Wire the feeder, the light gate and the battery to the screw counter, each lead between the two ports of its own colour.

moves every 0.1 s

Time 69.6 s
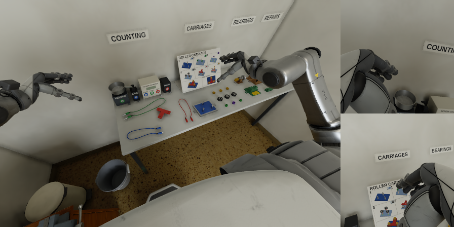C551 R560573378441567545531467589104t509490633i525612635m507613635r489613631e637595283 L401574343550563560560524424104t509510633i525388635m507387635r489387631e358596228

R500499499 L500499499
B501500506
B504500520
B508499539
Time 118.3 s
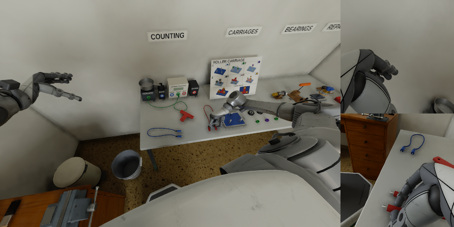C551 R576667354502590456400500496000t518540621i520561623m507547571r489545563e628582312 L401574343550563559560524424104t509510633i525388635m507387635r489387631e358596227

R495485508501490500500t500504499i500496498m500500497
R495489510501485499500m500501498r500501498
R494492512501482499500m500501498r500502499
R494494512500481499500t501506498i501495498r500501499
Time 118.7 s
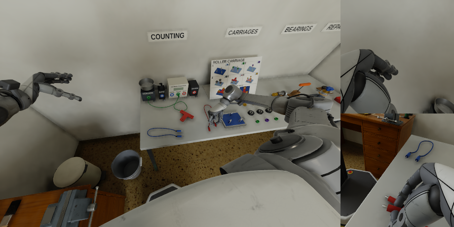C551 R575662358509590458402500480000t518539622i519562623m507548568r489546561e623582319 L401574343550563560560524424104t509510633i525388635m507387635r489387631e358596228

R493495512500480499500t501505498
R494494512501480499500t501507497i501494497
R494494512501481499500t501508497i501493497
R494494512501481499500t501506498i501494497
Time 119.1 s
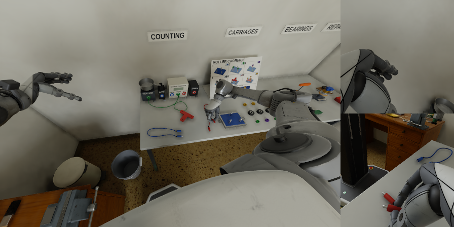C551 R573660363521591463412501453000t518540622i519562623m507548567r489547560e614582328 L401574343550563559560524424104t509510633i525388635m507387635r489387631e358596227

R493495512501480499500t501507498i501493497
R493495512501480499500t501509497i501491496
R494495512501481499500t501508498i501493497
R494495511501481499500t501509497i502492496
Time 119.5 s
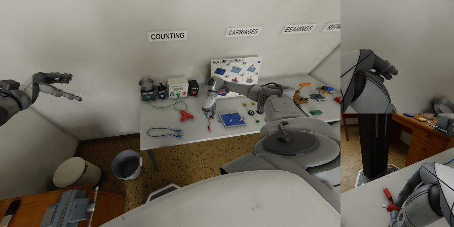C551 R570659370532591473431502428000t518540622i519562623m507548567r489547560e605582336 L401574343550563559560524424104t509510633i525388635m507387635r489387631e358596227

R494495511501481499500t501507497
R494495511501481499500t501509496
R495495512501481499500t501510496i501490495
R494495512501480499500t501509497i500492496
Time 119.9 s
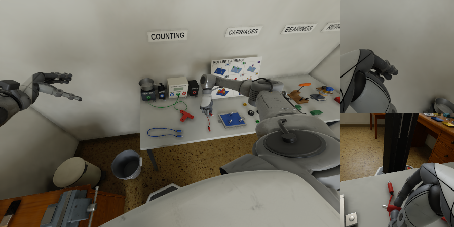C551 R568657375539591484453504412000t518540622i520562623m507548567r489547560e597580341 L401574343550563560560524424104t509510633i525388635m507387635r489387631e358596227

R494496511501480499500t501507498i500493497
R494496511501481500500t501506498i501494498
R495496511501481500500t501504498i501496498
R495497511501481499500e482492510
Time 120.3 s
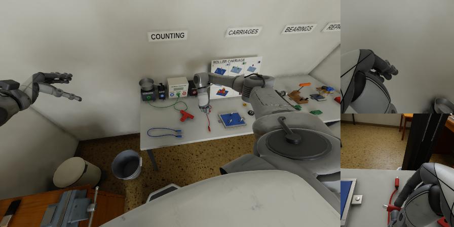C551 R566656381542591496480505402000t518540622i519562623m507548567r489547560e590578346 L401574343550563560560524424104t509510633i525388635m507387635r489387631e358596227

R495498511501481499500e482490511
R495497512501481499500
R495497513501481500500
R495498513501480500500
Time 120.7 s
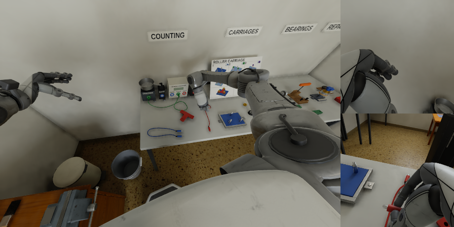C551 R565655386542590508505506400000t518539622i519562623m507548567r489547560e584574349 L402574343550563560560524424104t509510633i525388635m507387635r489387631e358596227

R495499513501480501500
R495498514501481501500t501506498i501495498
R496499514501481501500t501505498
R496499514501481500500
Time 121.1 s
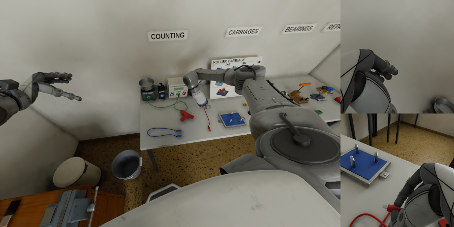C551 R562655393537591520533507406000t518540622i519562623m507548567r489547560e581571351 L402574343550563560560524424104t509510633i525388635m507387635r489387631e358596227

R495500514501481501500i500495498
R495500514501481501500
R496501514501481501500
R496501514501481501500
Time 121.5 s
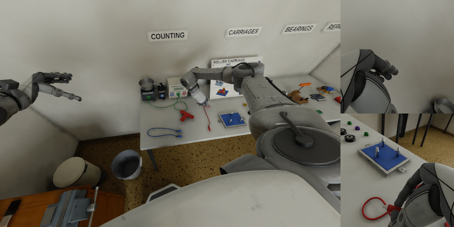C551 R560655401528591531560509421000t518540621i519562623m507548567r489547560e579569352 L402574343550563560560524424104t509510633i525388635m507387635r489387631e358596227

R496501513501480501500
R496501514501480501500
R496501514501481501500
R496502514501481501500
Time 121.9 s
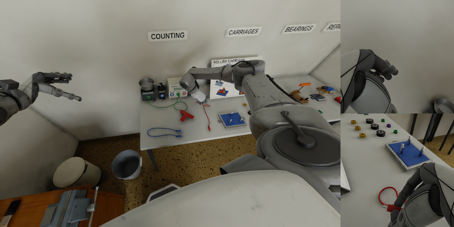C551 R557656408516591538580511441000t518540621i519562623m507548567r489547560e579567352 L402574343550563560560524424104t509510633i525388635m507387635r489387631e358596227

R496502515501481501500
R496502515501481501500i501494498e502501499
R496501514501481501500t500507498i501493497e504502498
R497502514501481501500t501508497i502492496
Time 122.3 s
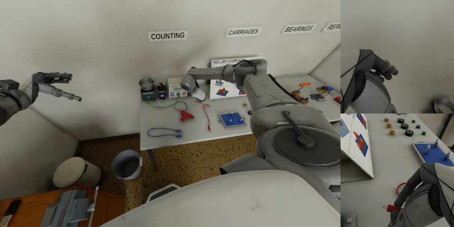C551 R555658414504591542593512465000t518540621i519562623m507548567r489547560e581566352 L402574343550563559560524424104t509510633i525388635m507387635r489387631e358596227

R497502515501481501500t501510497i502491495
R497503515501481501500t501511496i502489495
R497503514501481501500t501512495i502488494
R499504512501483501500t501512495
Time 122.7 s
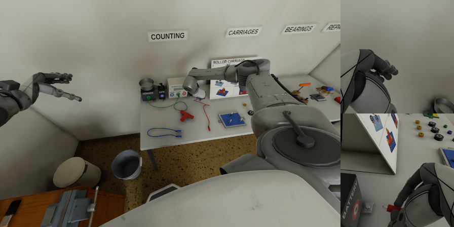C551 R553660421491590542599513492000t518540621i519561623m507548567r489547560e583566351 L402574343550563559560524424104t509510633i525388635m507387635r489387631e358596227

R499504510501486501500t501512495
R500504508501488501500t501512496
R500502505501492500500t501512496
R500501503501495500500t501511496i501489495
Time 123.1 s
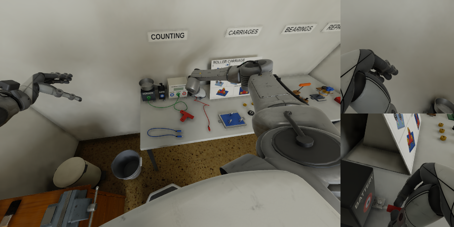C551 R552662425483590540599514510000t518540622i520561623m507548567r489547560e585566351 L401574343550563560560524424104t509510633i525388635m507387635r489387631e358596227

Rt501507498i501493497
Rt500505498i500495498
Ri501495498
hold
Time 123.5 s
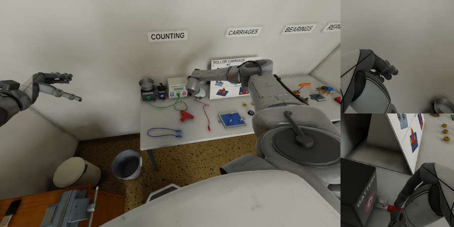C551 R552662425482590540598514512000t518540622i519562623m507548567r489547560e585566351 L402574343550563560560524424104t509510633i525388635m507387635r489387631e358596227

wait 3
R500499499
hold
hold
R499499504501499500500
R499498509
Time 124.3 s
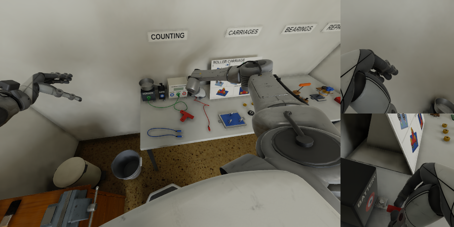C551 R552662426482590541598514512000t518540622i519562624m507548567r489547560e585566351 L401574343550563560560524424104t509510633i525388635m507387635r489387631e358596227

R499498510502499500500
R499499509
R499499507
R500498506
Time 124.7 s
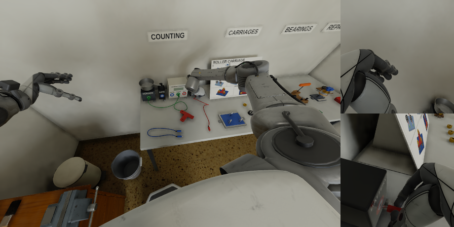C551 R551662430482589542598514513000t518540622i519562624m507548567r489547560e582567351 L402574343550563559560524424104t509510633i525388635m507387635r489387631e358596227

R499498504
R499499504
hold
Ri501494497
